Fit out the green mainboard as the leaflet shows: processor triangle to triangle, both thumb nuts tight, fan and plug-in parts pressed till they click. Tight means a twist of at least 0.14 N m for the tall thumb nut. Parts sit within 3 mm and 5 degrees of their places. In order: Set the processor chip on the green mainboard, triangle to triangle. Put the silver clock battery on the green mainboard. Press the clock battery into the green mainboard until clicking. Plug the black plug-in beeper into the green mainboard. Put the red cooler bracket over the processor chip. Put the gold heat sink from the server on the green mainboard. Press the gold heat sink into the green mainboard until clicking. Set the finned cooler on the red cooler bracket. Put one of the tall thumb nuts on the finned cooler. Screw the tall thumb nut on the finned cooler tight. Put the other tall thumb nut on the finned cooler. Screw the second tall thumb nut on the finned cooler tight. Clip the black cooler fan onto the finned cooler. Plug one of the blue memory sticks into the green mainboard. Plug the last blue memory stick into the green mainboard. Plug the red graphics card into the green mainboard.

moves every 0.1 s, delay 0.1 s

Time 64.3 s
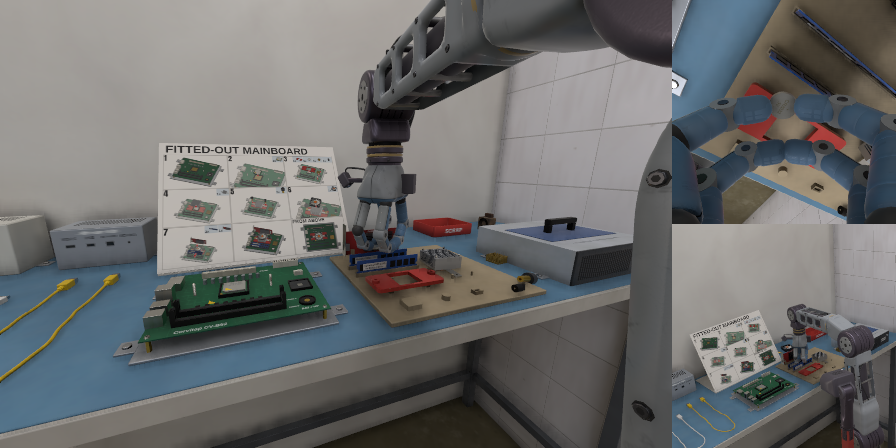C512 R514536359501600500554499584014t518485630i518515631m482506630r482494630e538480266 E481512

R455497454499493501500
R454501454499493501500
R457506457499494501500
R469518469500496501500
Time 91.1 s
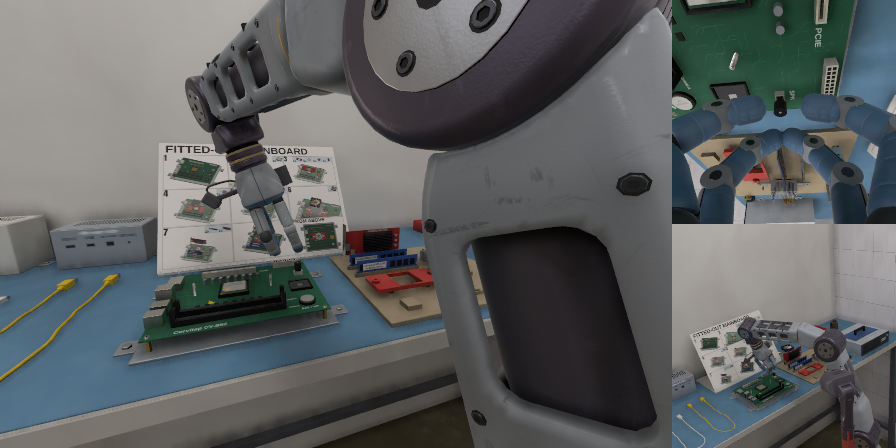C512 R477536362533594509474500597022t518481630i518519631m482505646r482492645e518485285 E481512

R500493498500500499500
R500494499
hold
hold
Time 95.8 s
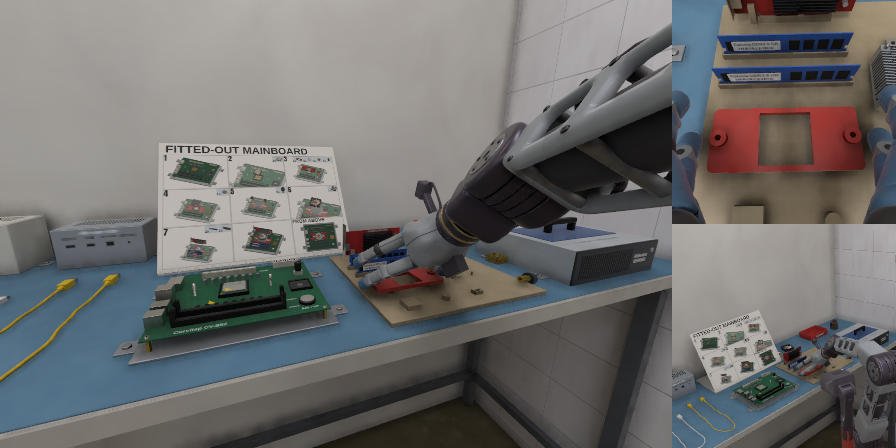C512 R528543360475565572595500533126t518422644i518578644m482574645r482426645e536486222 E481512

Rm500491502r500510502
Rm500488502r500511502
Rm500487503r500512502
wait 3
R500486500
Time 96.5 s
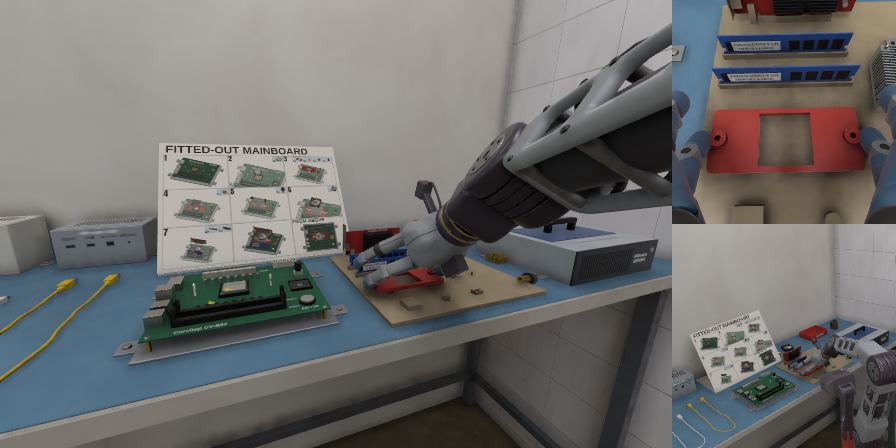C512 R528543360475565572595500533126t518422644i518578644m482570646r482431646e536486222 E481512

R497473499
R481467496499500501500
R462471494497499501500
R449478492497499501500
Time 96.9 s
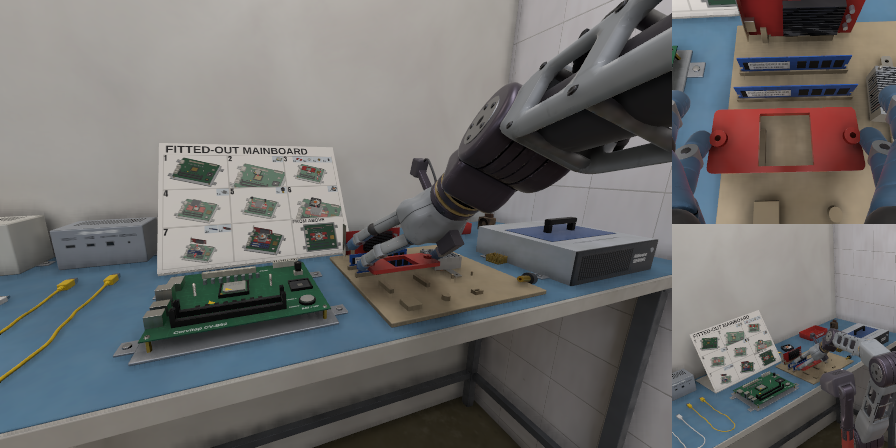C512 R521532359475566571594501533126t518422644i518578644m482570646r482431646e541487220 E481512

R444485491497499500500
R442491490
R441493491499500501500
R441494491
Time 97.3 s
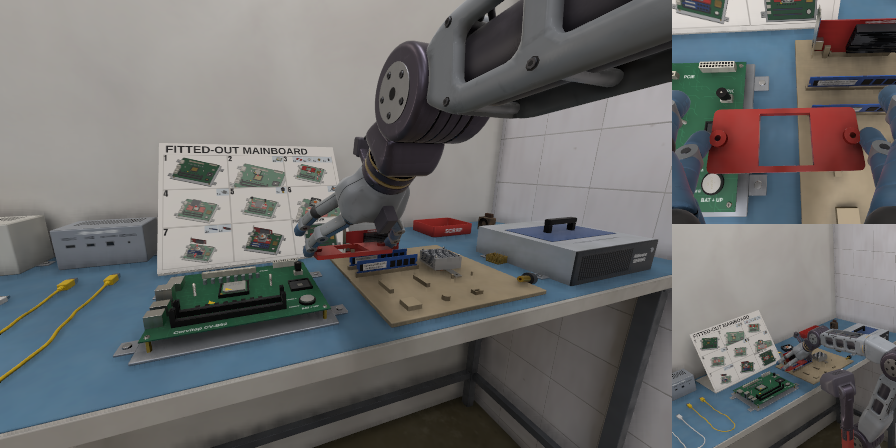C512 R498528355475568569594501534126t518422644i518578644m482570646r482431646e555486226 E481512

R441494491
R441494490501500501500
R440497490502500501500
R441501490503500500500
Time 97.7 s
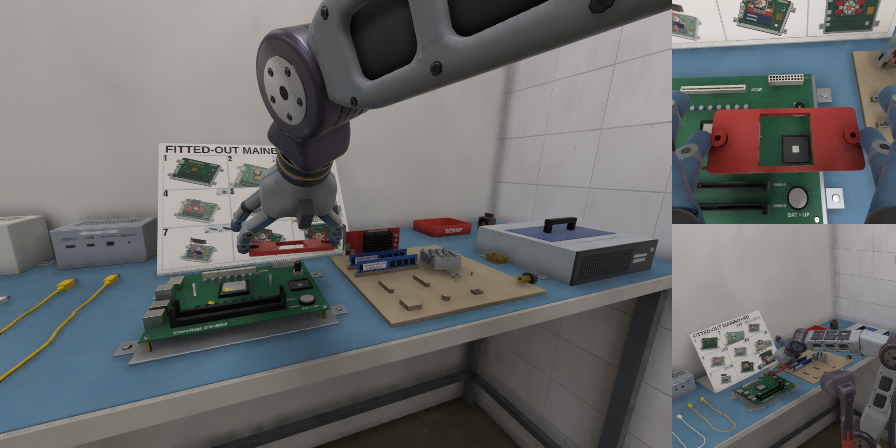C512 R474526351475567569594501533126t518422644i518578644m482570646r482431646e558483241 E481512

R445507491503500500500
R462518494
R481525497
R495520499
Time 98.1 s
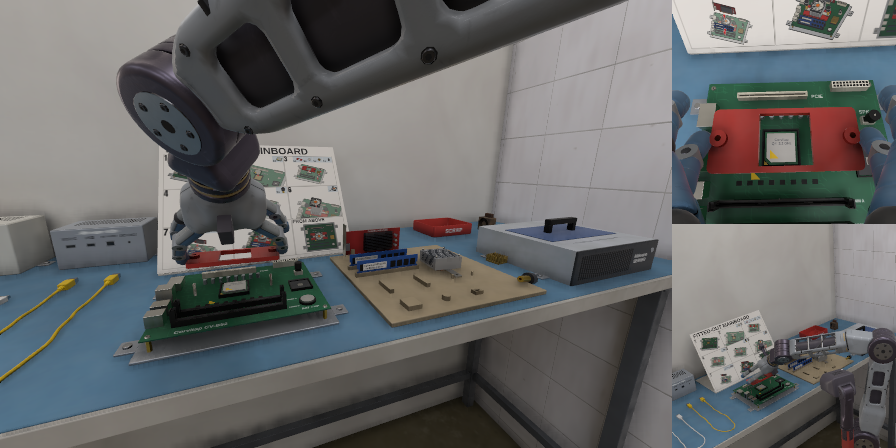C512 R458532348475566571594500533126t518422644i518578644m482570646r482431646e553481251 E481512

hold
R500501500
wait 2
R500501500
R501502500
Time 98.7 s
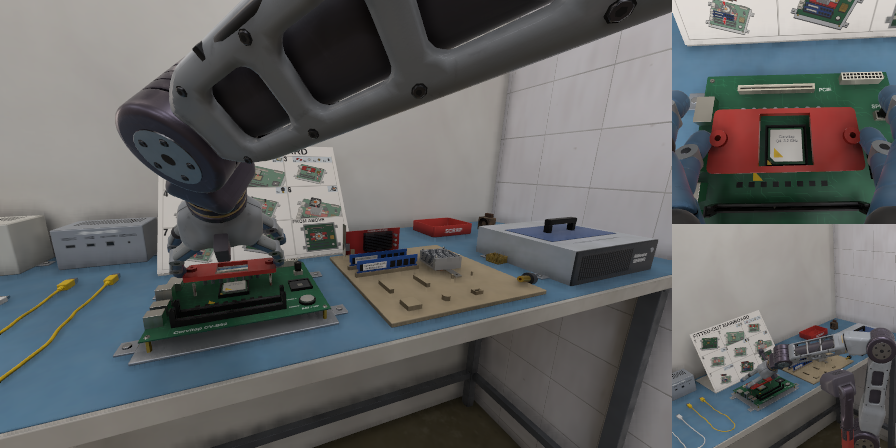C512 R458534348475566571594500533126t518422644i518578644m482570646r482431646e552480251 E481512

R501503500
R500504500
R500506500
R500506500
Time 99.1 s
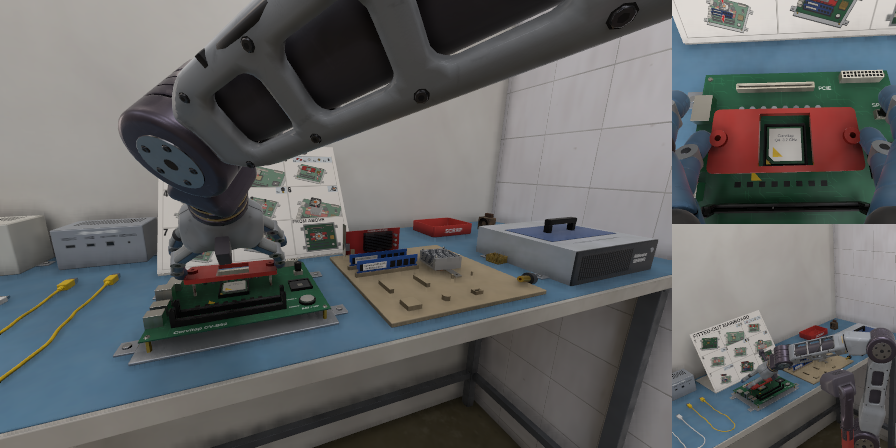C512 R458535348475566571594500533126t518422644i518578644m482570646r482431646e552480251 E481512

R500506500
R500506500
R500506500
R500506500
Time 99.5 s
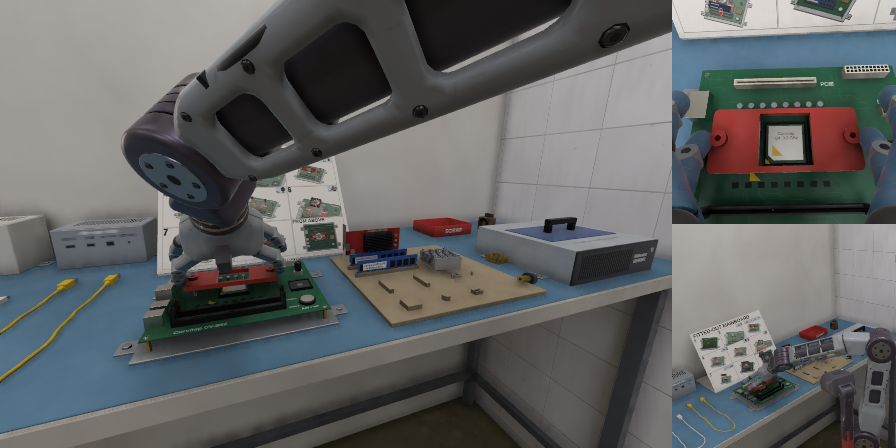C512 R458538348475566571594500533126t518422644i518578644m482570646r482431646e552480251 E481512

R500506500
R500506500
R500506500
R500506500
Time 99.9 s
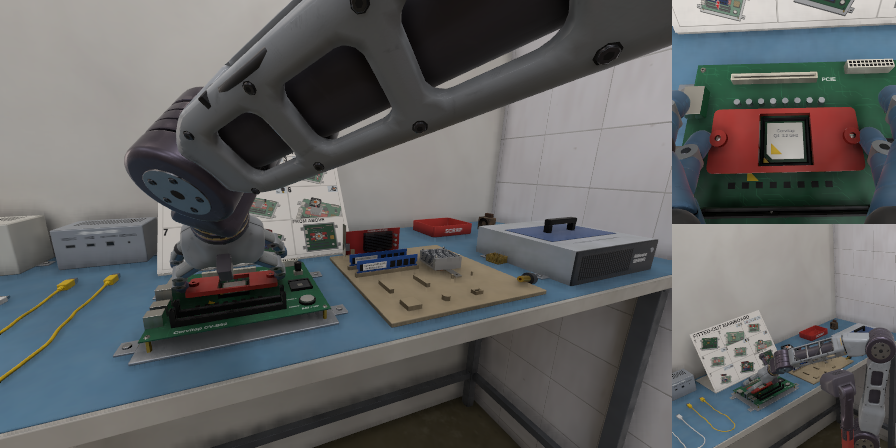C512 R458540348475566571594500533126t518422644i518578644m482570646r482431646e551480251 E481512

R500506500
R500506500
R500505500
hold
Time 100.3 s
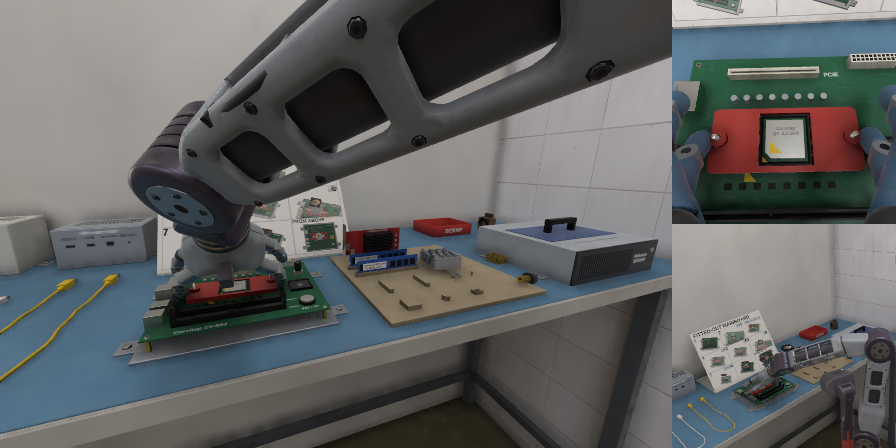C512 R458542348475565571594500533126t518422644i518578644m482570646r482431646e551480251 E481512

R500500500
hold
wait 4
Rm500506499r500496500
Rm500505500r500497501
